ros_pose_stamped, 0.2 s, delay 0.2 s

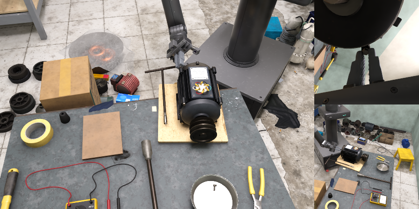R 508 -98 160, 82 57 0, -37 52 77, 9. Camera 1180 293 871, -50 -38 -78, -59 81 -1
pose: {position: {x: 0.5078, y: -0.0980, z: 0.1601}, orientation: {x: 0.093, y: 0.699, z: 0.479, w: 0.522}}
gripper: {position: 0.0093}

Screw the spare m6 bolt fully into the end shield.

pose: {position: {x: 0.5086, y: -0.0987, z: 0.1582}, orientation: {x: 0.254, y: 0.660, z: 0.586, w: 0.396}}
gripper: {position: 0.0153}
